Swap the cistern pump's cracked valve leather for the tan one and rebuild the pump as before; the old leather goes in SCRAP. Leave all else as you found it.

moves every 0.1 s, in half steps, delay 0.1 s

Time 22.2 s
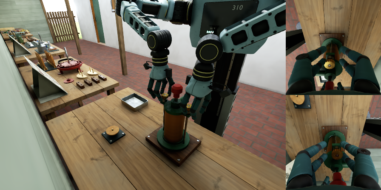C531 R514582390505600495575500566032t519476631i519524631m481528632r481476631e480498459 L540582361496600505425500434031t519524631i519476631m481472632r481524631e605490338

R558500497e510494461 L560500496
R560498454m500499500e518492430 L561498451
R533498429 L533498429
R495498449 L493500449r500493499
R452498496 L450498496
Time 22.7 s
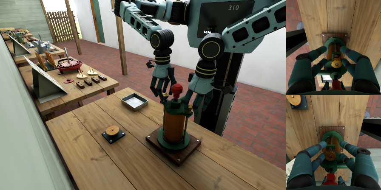C531 R520582389504600495575500566032t519476631i519524631m481524631r481473632e482497451 L546582359495600505425500434031t519524631i519476631m481476631r481528632e612488335

R441498542 L441498544r500498500
R464500572 L464498574e452492527
R506500559m500495499 L505498562e486484513
R551500518m500495499 L550500516m500504499e529480492
R563498469m500498500 L563500467
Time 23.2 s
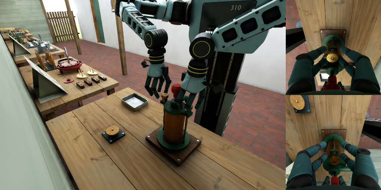C531 R515582394505600494575500566032t519476631i519524631m481525631r481476631e480498459 L540582366496600505425500434031t519524631i519476631m481475631r481524631e606488338

R546498433 L546500431
R508498438r500504499 L508502438
R464498475r500506499 L462498477r500493498
R442498527 L442496527r500498499
R452500568r500501500e483500572 L452498570
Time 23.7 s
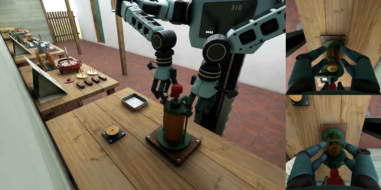C531 R519582385504600496575500566032t519476631i519524631m481524631r481475631e482498451 L545582356495600506425500434031t519524631i519476631m481476631r481524631e611489336

R488500570m500498499e491494552 L490498569
R536500536m500494498 L536500536
R561500487m500498499 L561500485
R557498440 L557498440
R539498429 L540500427
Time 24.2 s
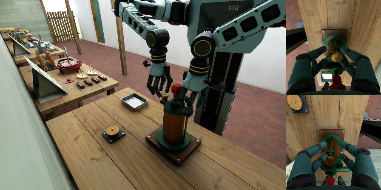C531 R518582393504600494575500566032t519476631i519524631m481524631r481471632e481497454 L544582364495600505425499434031t519524631i519476631m481476631r481529632e611488336

R525498449 L525500449r500493499
L509498478
R499498498 Lr500499500
hold
hold
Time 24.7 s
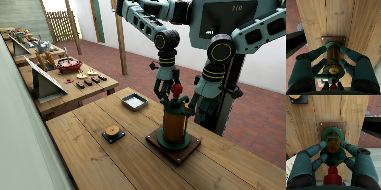C531 R522582384504600495575500566032t519476631i519524631m481524631r481476631e483498448 L548582355495600506425500434031t519524631i519476631m481476631r481524631e614488335

hold
hold
R506500498 L504500499
R504500499
hold
